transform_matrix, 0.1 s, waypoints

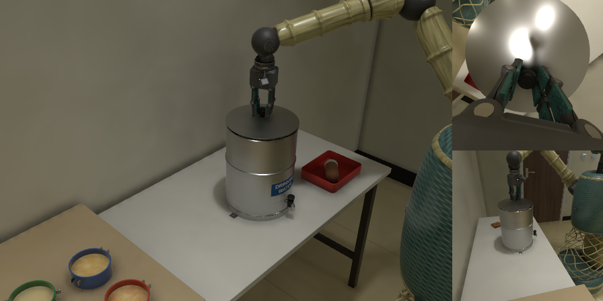R 716 43 371, 0 -1 -100, 93 37 0, 30. Camera -131 1209 1093, 56 -65 -52, -76 -65 1
matrix: -0.366 0.931 0.001 0.716 0.931 0.366 -0.010 0.043 -0.010 -0.002 -1.000 0.371; gripper: 0.030

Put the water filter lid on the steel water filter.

matrix: -0.364 0.931 -0.003 0.716 0.931 0.364 -0.007 0.043 -0.005 -0.006 -1.000 0.363; gripper: 0.021
